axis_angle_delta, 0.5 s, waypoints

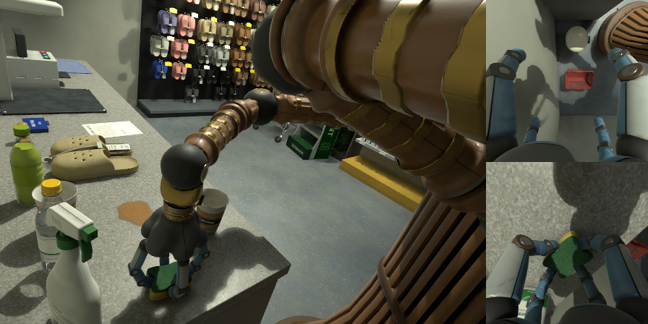R 636 211 940, 0 0 -100, -57 82 0, 51, tips 0 -35 178, 41 0 178, 0 36 178, -41 0 178. L 396 640 1210, 0 0 -100, 0 -100 0, 195, tips 0 110 179, 110 0 179, 0 -110 179, -110 0 179. Camera 540 640 1475, 0 -89 -45, -97 -11 22

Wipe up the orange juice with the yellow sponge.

right position: 3.0 -3.6 3.0; gripper: 3.6; thumb: 0.0 0.3 -0.1; index: -0.9 0.0 -0.3; middle: 0.0 -0.6 -0.2; ring: 0.9 0.0 -0.3
left position: 0.0 0.0 0.0; rotation: 0.72 -0.69 0.01 0.1
